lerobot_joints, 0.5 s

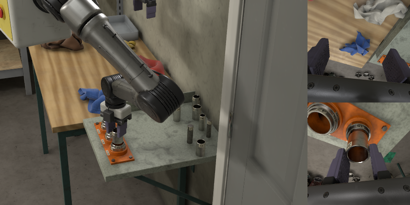R joints 34 49 -99 127 28 -76 66, 205 -187 99, 0 0 -100, 40 -92 -1, 37. L joints 61 40 -63 92 68 -98 46, 563 239 329, 0 0 -100, 0 -100 0, 94. Torso joints 566. Camera -450 -1513 1057, 45 74 -50, 86 -51 1
{"right_j1.pos": 34.5, "right_j2.pos": 48.9, "right_j3.pos": -99.4, "right_j4.pos": 126.5, "right_j5.pos": 28.3, "right_j6.pos": -75.6, "right_j7.pos": 66.2, "right_grip.pos": 39, "left_j1.pos": 61.5, "left_j2.pos": 39.6, "left_j3.pos": -63.4, "left_j4.pos": 92.0, "left_j5.pos": 68.5, "left_j6.pos": -97.7, "left_j7.pos": 45.9, "left_grip.pos": 100, "t1.pos": 565.7}

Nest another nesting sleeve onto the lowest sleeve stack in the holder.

{"right_j1.pos": 32.6, "right_j2.pos": 47.4, "right_j3.pos": -99.6, "right_j4.pos": 121.3, "right_j5.pos": 26.9, "right_j6.pos": -72.1, "right_j7.pos": 65.1, "right_grip.pos": 28, "left_j1.pos": 61.5, "left_j2.pos": 39.6, "left_j3.pos": -63.4, "left_j4.pos": 92.0, "left_j5.pos": 68.5, "left_j6.pos": -97.7, "left_j7.pos": 45.9, "left_grip.pos": 100, "t1.pos": 565.7}
